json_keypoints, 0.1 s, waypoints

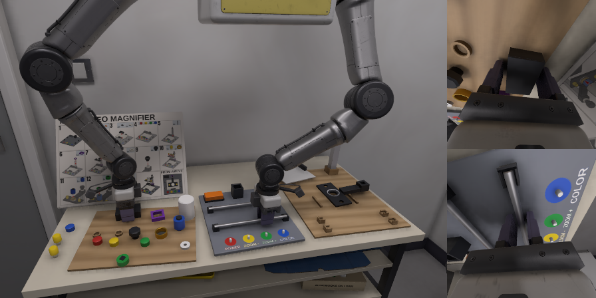R -67 -24 32, 0 0 -100, -100 3 0, 21. L 86 399 24, 0 0 -100, 100 1 0, 63. Base. Camera -713 288 584, 88 -24 -41, -25 -97 1
{"right": {"points": [-66.3, -23.6, 152.2, -46.0, -24.1, 32.2, -87.1, -23.0, 32.3]}, "left": {"points": [86.4, 398.5, 144.2, 127.5, 399.1, 24.1, 44.8, 398.7, 24.2]}, "base": [0.0, 0.0, 0.000]}

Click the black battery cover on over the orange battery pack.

{"right": {"points": [-66.9, -23.9, 153.4, -45.9, -23.4, 33.5, -87.0, -22.8, 33.3]}, "left": {"points": [85.8, 398.5, 144.8, 114.4, 399.0, 24.8, 56.7, 398.7, 24.9]}, "base": [0.1, -0.3, 0.000]}
